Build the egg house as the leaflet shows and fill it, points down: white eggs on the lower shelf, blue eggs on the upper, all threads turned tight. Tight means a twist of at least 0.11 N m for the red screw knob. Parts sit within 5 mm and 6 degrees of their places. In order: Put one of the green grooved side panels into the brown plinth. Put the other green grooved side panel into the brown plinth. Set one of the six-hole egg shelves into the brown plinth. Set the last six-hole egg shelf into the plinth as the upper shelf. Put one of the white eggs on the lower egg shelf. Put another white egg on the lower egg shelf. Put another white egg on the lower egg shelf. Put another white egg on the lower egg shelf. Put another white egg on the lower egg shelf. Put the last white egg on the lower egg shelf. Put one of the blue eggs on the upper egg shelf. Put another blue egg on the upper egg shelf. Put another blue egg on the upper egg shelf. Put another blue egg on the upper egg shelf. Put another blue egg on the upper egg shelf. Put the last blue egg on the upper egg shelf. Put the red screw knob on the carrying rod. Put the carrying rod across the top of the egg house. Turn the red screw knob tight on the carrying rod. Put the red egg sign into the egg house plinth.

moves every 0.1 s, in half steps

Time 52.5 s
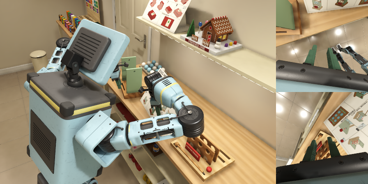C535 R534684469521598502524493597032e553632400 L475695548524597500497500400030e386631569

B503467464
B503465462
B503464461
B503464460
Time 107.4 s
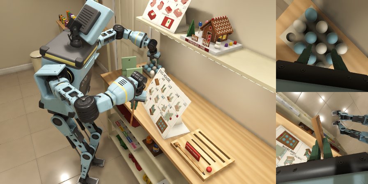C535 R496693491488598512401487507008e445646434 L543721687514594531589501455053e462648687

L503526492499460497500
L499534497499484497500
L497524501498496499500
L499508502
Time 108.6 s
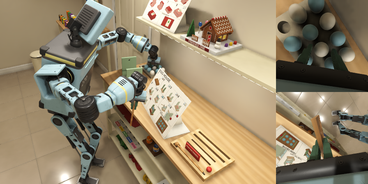C535 R496693491488598512401487507008e445646434 L543733686511594532594500467053e467652683

L500524500
L498514499
hold
hold
L500498500502500501485
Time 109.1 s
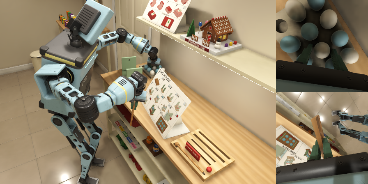C535 R496693491488598512401487507008e445646434 L542736686511594532594500467053e467653683

hold
L500500500
hold
L500498500
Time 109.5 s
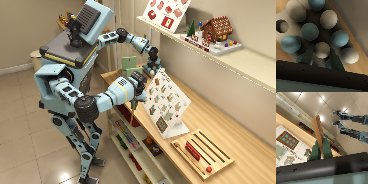C535 R496693491488598512401487507008e445646434 L542736686511594533594501467042e468653682

L500482500
L500462500
L499434502
L489416503
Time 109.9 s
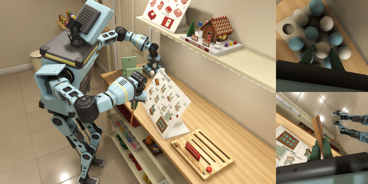C535 R496693491488598512401487507008e445646434 L542726686511594533594500466042e466651684

L453424508497496501500
L417442516495494504500e426482555
L407458517497494505500
L416470514497494505500
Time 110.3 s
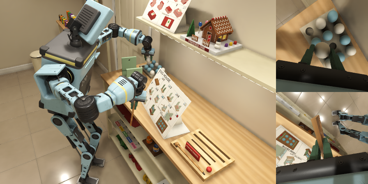C535 R496693491488598512401487507008e445646434 L525713688509595531595501470042e451647694

L450484509
L485496502499498502500
hold
hold
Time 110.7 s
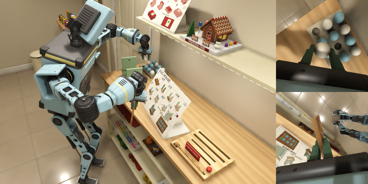C535 R496693491487598512401487507008e445646434 L522712689507595530596502471042e446648697

hold
B498497504
B495492511
L498498499 B491485519
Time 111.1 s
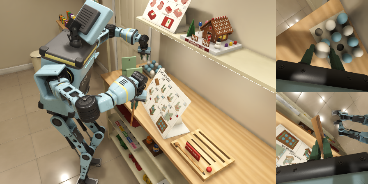C535 R496693492487598512401486505008e445646433 L517713690506595530596502473042e443648697

B487479527
B485475533
B483471538
B481467542
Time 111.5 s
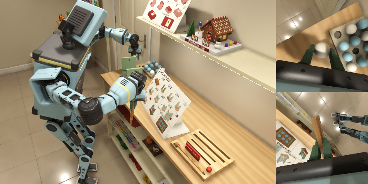C535 R494693493486598510401487494008e450646429 L494712692503595531599502484042e422648691

B480465545
B480464546
B480464546
B480466544
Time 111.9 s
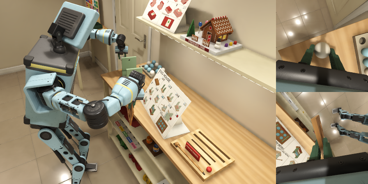C535 R492693493485598508403487481008e457646424 L464712690499595531600502498042e392648679

B481468542
B483471538
B486475532
B489480526
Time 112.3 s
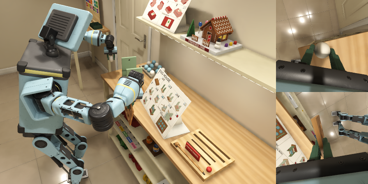C535 R490693493484598507406487470008e463646421 L440712686496595531600502509042e369648667

B492486519
B495492511
hold
hold
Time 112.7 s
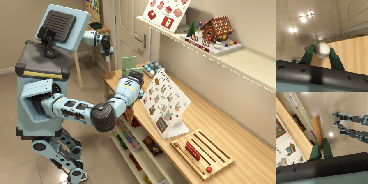C535 R490693493484598506406487467008e466646420 L434712684495595530599502512042e362648662

hold
hold
hold
L501496484500498500500
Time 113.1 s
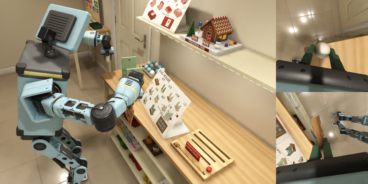C535 R490693493484598506406487467008e465646420 L435712685494595530599502512042e362648662

L507494464501496497500
L513490435501494497500
L518486410499490496500
L522486395500488493500
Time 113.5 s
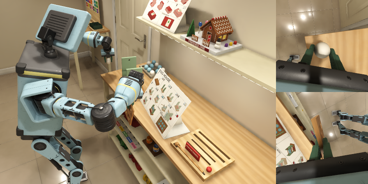C535 R490693493484598506406487467008e465646420 L438710668496595531598499518042e365647662

L523488389500486493500e540484494
L525492388503480493500e558474489
L529498390504476492500
L532508392503472493500
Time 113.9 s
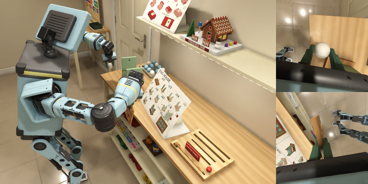C535 R490693493484598506406487467008e465646420 L445709644496594533594492533042e377643660

L539514398501468497500
L549518405499468506500e613490453
L556520415496468512500e614494443
L547516438496474512500e587502450
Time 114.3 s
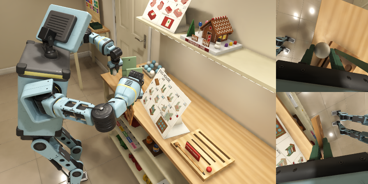C535 R490693493484598506406487467008e466647420 L456713625483594530584498554042e401642650

L534508462497484509500e553502464
L515506483498492504500
hold
hold
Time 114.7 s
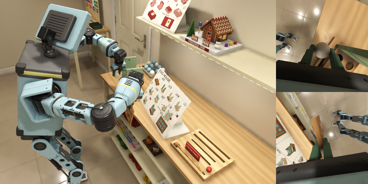C535 R490693493484598506406487467008e465646420 L459714621479594528581501559042e408642646

hold
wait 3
L501498502
hold
hold
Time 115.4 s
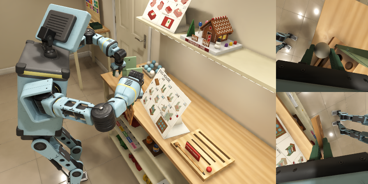C535 R490693493484598506406487467008e465646420 L459713621479594528581500559042e408642646

hold
L515502504
L537504508
L566506515
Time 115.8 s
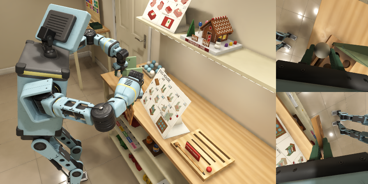C535 R490693493484598506406487467008e465646420 L465714623479594528581501559042e410643644

L589506519500502500500
L598506522
L598508522500502500500e564520434
L587518520e559522430
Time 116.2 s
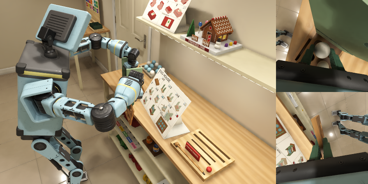C535 R490693493484598506406487467008e465646420 L486716628478594527581502558042e423647632

L570528517
L544536511
L519542506
L508536504
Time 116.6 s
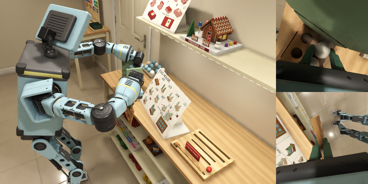C535 R490693493484598506406487467008e465646420 L494724630478594528581502558042e431654622

L503526501
L500514500
hold
hold
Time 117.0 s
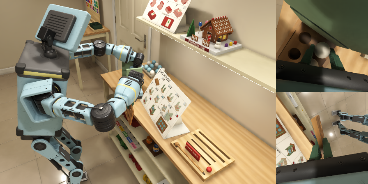C535 R490693493484598506406487467008e465646420 L494726630479594528581501558042e431655621

hold
L500510500498500501510
L500510500498500501506
hold
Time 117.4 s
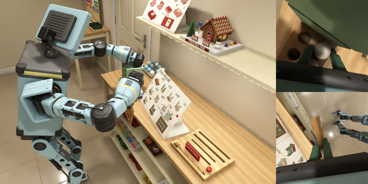C535 R490693493484598506406487467008e466646420 L494727630478594528581502558048e431656621

hold
L499496498
L499484498
L498466501
